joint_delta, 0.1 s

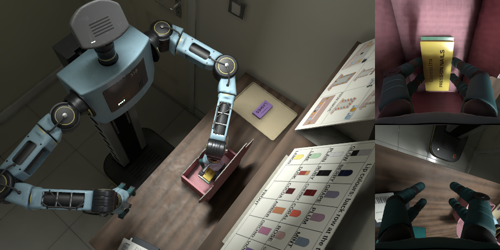R joints 62 88 -67 127 100 -81 -71, 345 -285 1014, -9 25 -96, -31 91 26, 45, tips 19 -31 131, 19 31 131, -19 31 131, -19 -31 131. L joints 81 20 -108 81 84 -68 64, 486 65 872, 0 0 -100, -100 0 0, 48, tips 19 31 131, 19 -33 131, -19 -33 131, -19 32 131. Torso joints 771. Base. Camera 713 -340 2151, -31 34 -89, 76 65 -1

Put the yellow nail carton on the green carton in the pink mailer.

R500500500500500500500501i500500500m500500500r500500500 L500500500500500500500505t500503500i500497500m500497500r500504500 B500500500
